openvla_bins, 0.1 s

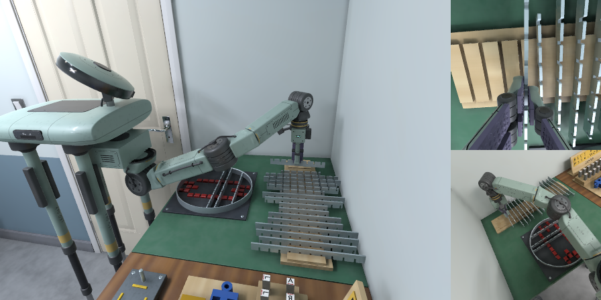R 296 41 1048, 7 91 41, -30 41 -86, 4. Base. Camera 1444, -7 -91 -41

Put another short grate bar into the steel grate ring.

109 130 126 129 143 134 0 128 128 128
